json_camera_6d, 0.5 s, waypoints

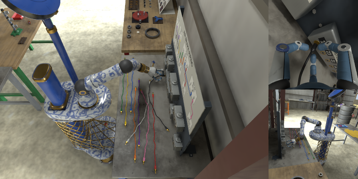R 251 -122 1604, 89 29 35, 21 44 -88, 28, tips 0 -22 133, 19 11 133, -19 11 132. Base. Camera 1305, -3 -59 -81
{"arm": {"position": [0.251, -0.122, 1.604], "rotation": [0.409, -0.851, -0.329, 0.205, 0.438, -0.875], "gripper": 0.028, "thumb": [0.000, -0.022, 0.133], "index": [0.019, 0.011, 0.133], "middle": [-0.019, 0.011, 0.132]}, "base": [0.000, 0.000, 0.000]}

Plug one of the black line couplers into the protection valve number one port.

{"arm": {"position": [0.206, -0.130, 1.572], "rotation": [0.391, -0.878, -0.275, 0.221, 0.380, -0.898], "gripper": 0.027, "thumb": [0.000, -0.021, 0.133], "index": [0.019, 0.011, 0.133], "middle": [-0.019, 0.011, 0.132]}, "base": [0.000, 0.000, 0.000]}
